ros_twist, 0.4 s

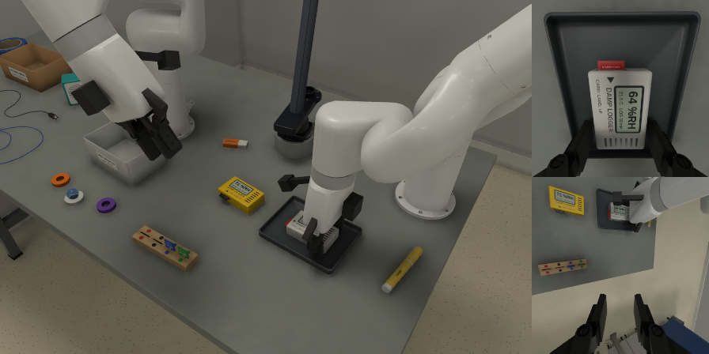R 430 -49 297, -1 50 -87, 18 85 49, 36. L 268 173 31, 0 0 -100, -98 21 0, 69. Camera 826 313 679, -68 -32 -66, -42 91 -1

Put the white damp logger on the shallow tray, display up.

right_twist: {linear: {x: 0.000, y: 0.000, z: 0.000}, angular: {x: 0.00, y: 0.00, z: 0.00}}
right_gripper: {position: 0.036}
left_twist: {linear: {x: -0.001, y: 0.000, z: 0.061}, angular: {x: 0.00, y: 0.00, z: 0.00}}
left_gripper: {position: 0.069}
